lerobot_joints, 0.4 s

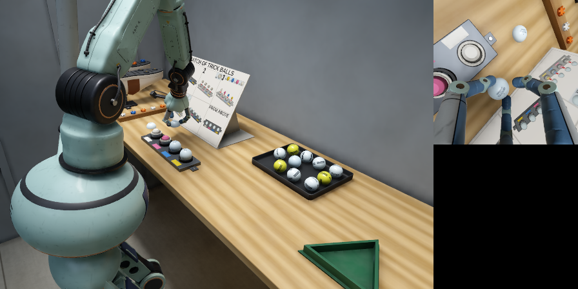R joints -44 32 123 84 17 -75, 262 402 71, -4 47 -88, 81 53 24, 36, tips 0 -28 146, 19 11 144, -23 15 146. Torso joints 286. Base. Camera -10 -802 585, 32 83 -46, 94 -35 0
{"j1.pos": -43.7, "j2.pos": 32.4, "j3.pos": 122.9, "j4.pos": 84.4, "j5.pos": 17.1, "j6.pos": -75.1, "grip.pos": 25, "thumb_x.pos": 0.0, "thumb_y.pos": -27.9, "thumb_z.pos": 145.9, "index_x.pos": 19.1, "index_y.pos": 10.7, "index_z.pos": 143.9, "middle_x.pos": -23.2, "middle_y.pos": 15.3, "middle_z.pos": 146.3, "t1.pos": 285.9, "forward.pos": 0.0, "left.pos": 0.0, "turn_left.pos": 0.0}

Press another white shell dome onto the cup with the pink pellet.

{"j1.pos": -38.0, "j2.pos": 23.2, "j3.pos": 135.7, "j4.pos": 85.4, "j5.pos": 20.1, "j6.pos": -85.8, "grip.pos": 14, "thumb_x.pos": 0.0, "thumb_y.pos": -23.3, "thumb_z.pos": 144.6, "index_x.pos": 18.1, "index_y.pos": 10.7, "index_z.pos": 143.9, "middle_x.pos": -18.1, "middle_y.pos": 8.2, "middle_z.pos": 144.2, "t1.pos": 285.9, "forward.pos": -0.1, "left.pos": 0.0, "turn_left.pos": 0.0}
